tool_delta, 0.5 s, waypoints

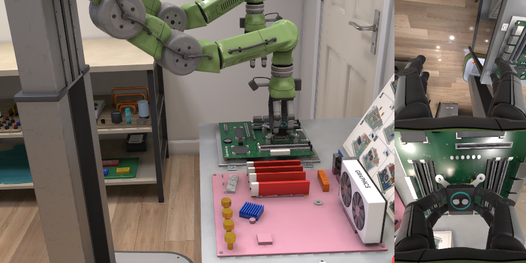R 215 535 1225, 0 100 0, -1 0 100, 48, tips 18 -31 146, 18 33 146, -18 33 146, -18 -31 146. L 174 420 1534, 0 100 0, 6 0 -100, 126, tips 18 74 147, 18 -74 147, -18 -74 147, -18 74 147. Base. Camera 588, -2 41 91, 100 4 0

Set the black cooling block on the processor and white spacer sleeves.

R500500506500500500502t500498500i500501500m500501500r500498500 L500500500500500500500 B500500500
